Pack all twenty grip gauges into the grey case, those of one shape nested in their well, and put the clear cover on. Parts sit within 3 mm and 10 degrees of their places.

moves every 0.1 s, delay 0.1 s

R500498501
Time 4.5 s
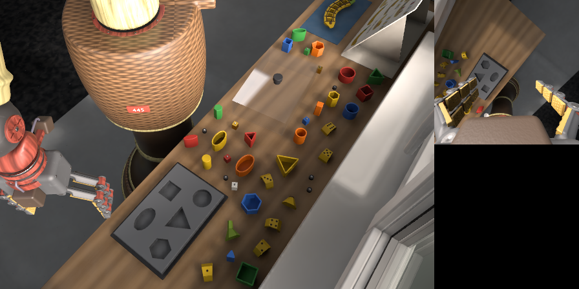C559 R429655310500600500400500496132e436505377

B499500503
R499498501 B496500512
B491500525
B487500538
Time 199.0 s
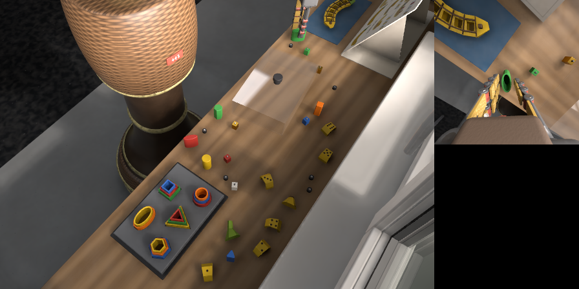C559 R572716505500600500506500400036e526553494

hold
hold
hold
hold
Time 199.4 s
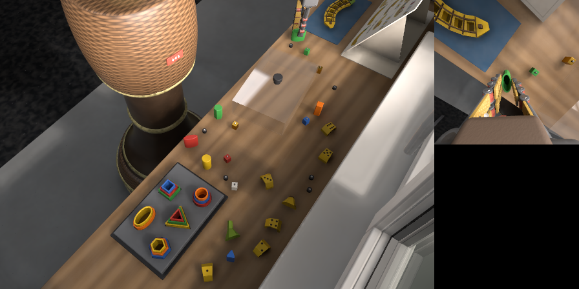C559 R572716505500600500506500400024e526553494

hold
hold
hold
R498489500
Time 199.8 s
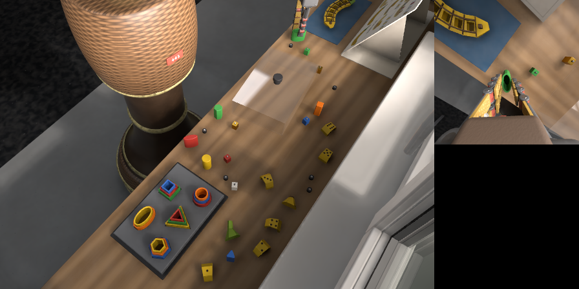C559 R572716505500600500506500400023e526553494

R498478499
R496468496500502500500
R492466490500504500500
R484468479500508500500
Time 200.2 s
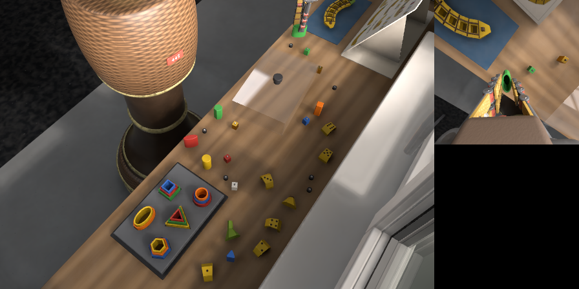C559 R571710505500600500505500400023e524547493

R476472467500512501500
R470477459500515501500
R468480456499516500500
R466483455499517501500
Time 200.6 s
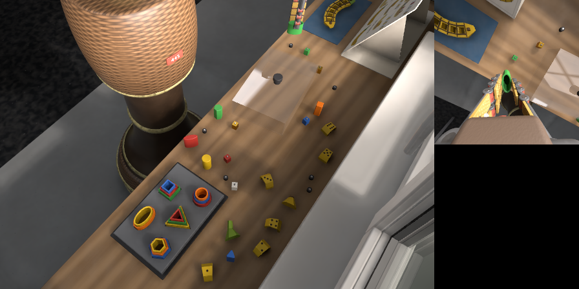C559 R563698493500600501490501401023e517535484

R466485455499517501500
R466487454499517501500
R466488453499517500500
R466488453499518500500
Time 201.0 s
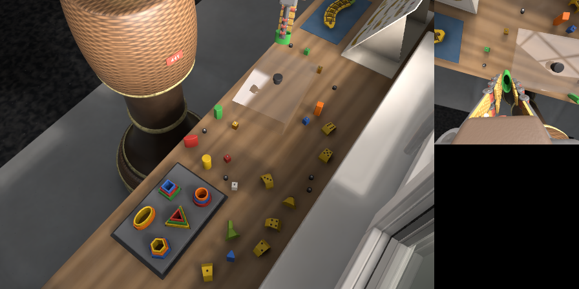C559 R550692474500600501466501406023e509526473

R465490453499518501500
R465491453499518501500
R465492453499518501500
R466492453499517501500
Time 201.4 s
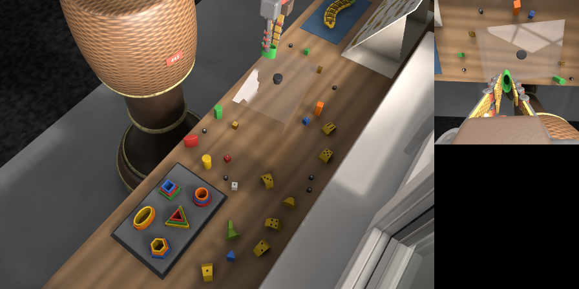C559 R536689454500600501444501417023e501521460

R466493453499517501500
R465494453499518500500
R465494453499518500500
R465495452499518501500
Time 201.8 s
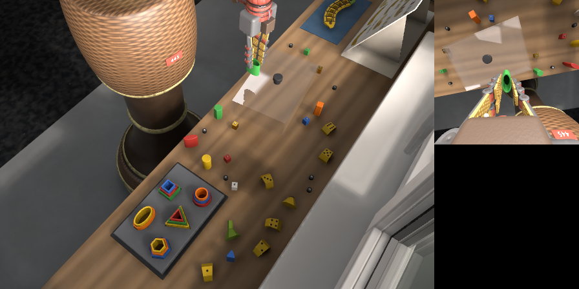C559 R523686435501600501425501434023e492517447

R465495452499518501500
R465496452499518501500
R466496452499517501500
R466497452499517501500
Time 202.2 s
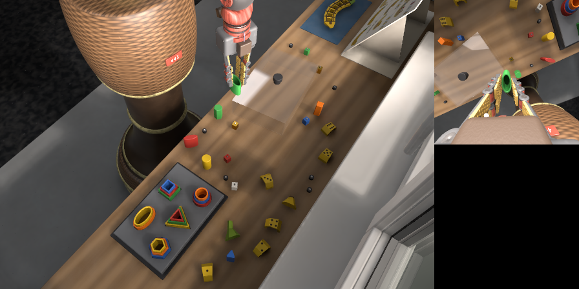C559 R509685415501600501411501455023e483516435

R465498452499518501500
R465499452499518501500
R465499452499518501500
R465499452499518501500
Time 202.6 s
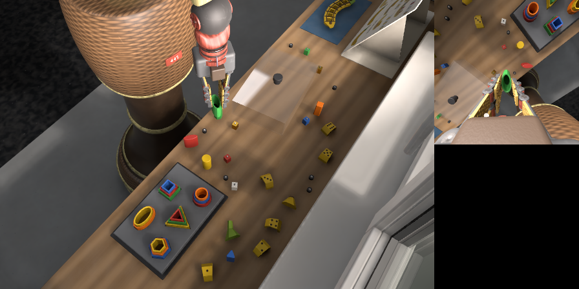C559 R495684396501600501402501478023e473516423

R465500452499518501500
R466501451499518501500
R466502451499517501500
R466503452499517501500
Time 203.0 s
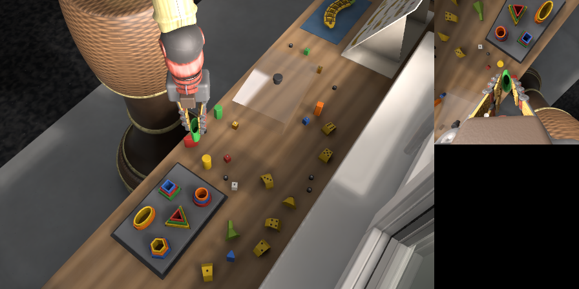C559 R482684376501600501400501504023e463519413

R466504452499518501500
R466505452499518501500
R466506453499517501500
R466508453499517501500
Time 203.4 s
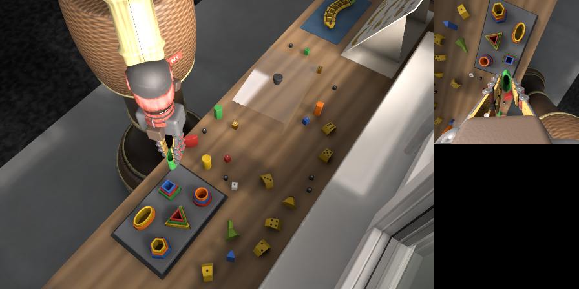C559 R468686357501600501404501529023e454524402

R467511454499517501500
R469514456499517501500
R473516461499515501500
R480519472499511501500
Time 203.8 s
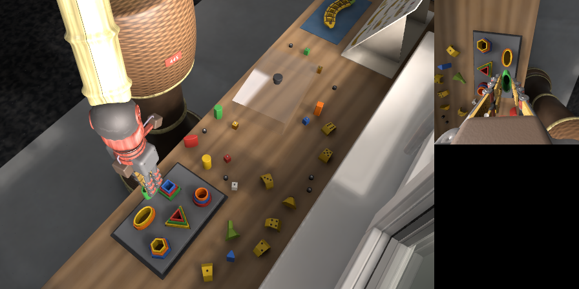C559 R454691337501600501414500551023e446532391

R487519482498507501500
R494517493
R499514499
R501510501
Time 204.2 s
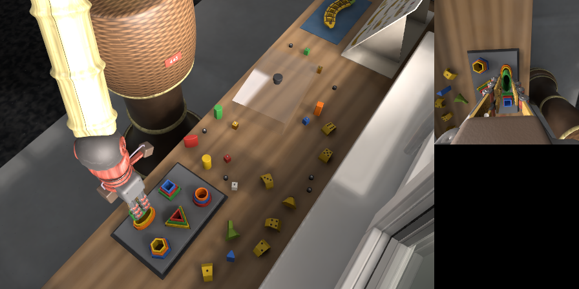C559 R448699329500600500420500560023e443541385

R500505501
R500501501
Re500503493
hold
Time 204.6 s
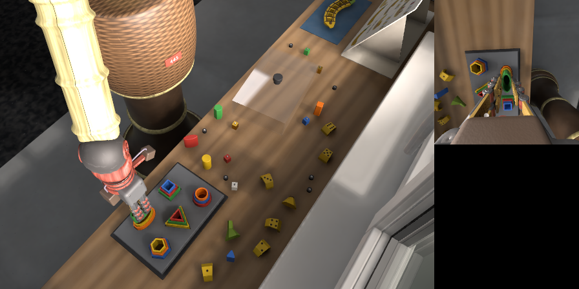C559 R448702329500600500420500560023e443543383

hold
R500498501
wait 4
R501498502
hold
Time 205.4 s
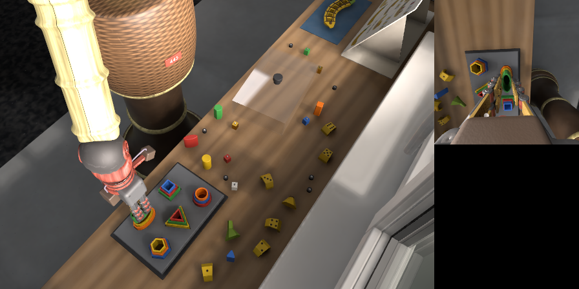C559 R448703329500600500420500560023e443543383

R501498502
hold
hold
R500500502
R500502502
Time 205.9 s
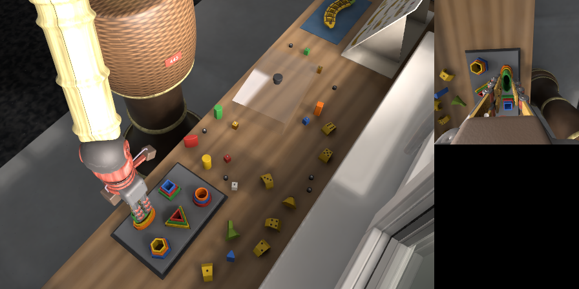C559 R449703329500600500420500560023e443543383

R501505502
R501506501
R500509502
R500511502
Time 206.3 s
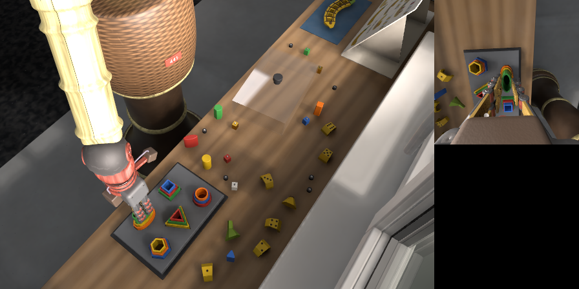C559 R449705329500600500420500560023e444545382

R500513502
R500513501
R500510502
R500505501
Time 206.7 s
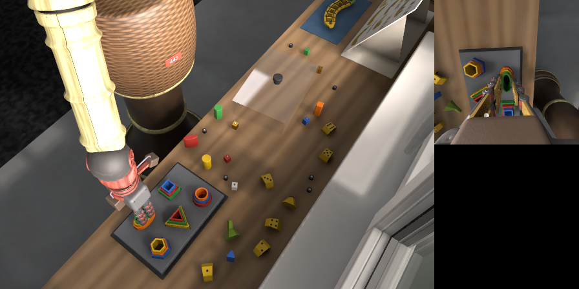C559 R449711329500600500420500560023e444550380

R500500501
hold
hold
hold
R500499501500501500511
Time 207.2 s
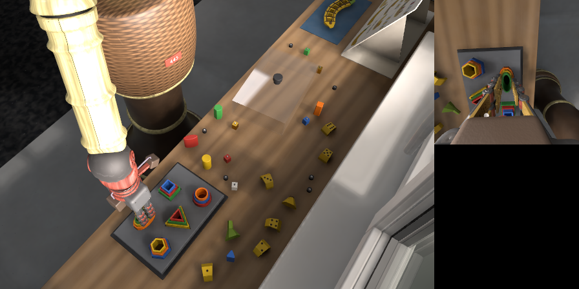C559 R449712329500600500420500560023e444551379

hold
hold
hold
hold
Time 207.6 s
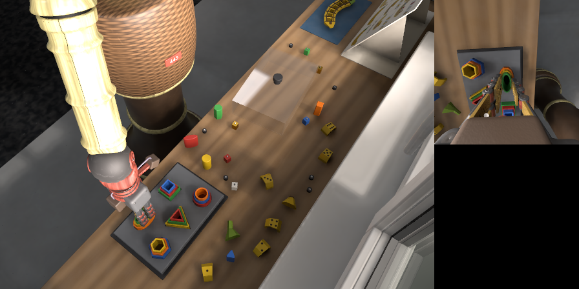C559 R449712329500600500421500561024e444551379

hold
hold
hold
R501493502500499500500
R503485504500498500500
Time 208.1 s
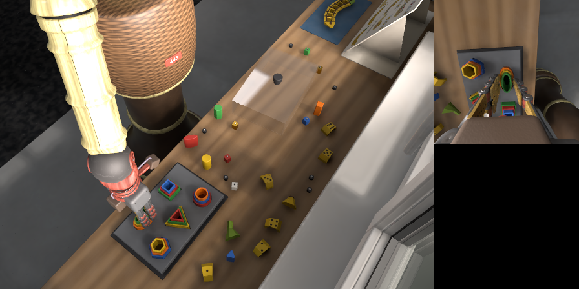C559 R449713329500600500421500561034e444551379

R509478511500496500500
R519477522500491500500
R528480531500487500504
R535483537500484500500
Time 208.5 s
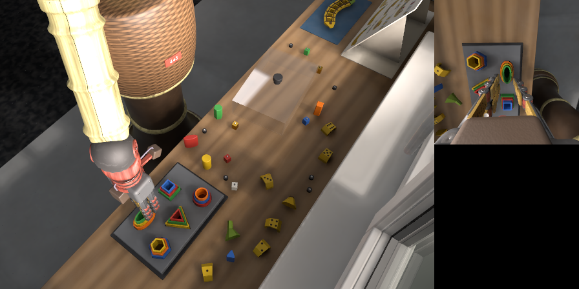C559 R453706333500600500417500555034e446544383

R538486540500482500500
R539489541501482500500
R539493541501482500500
R538496542501482499500
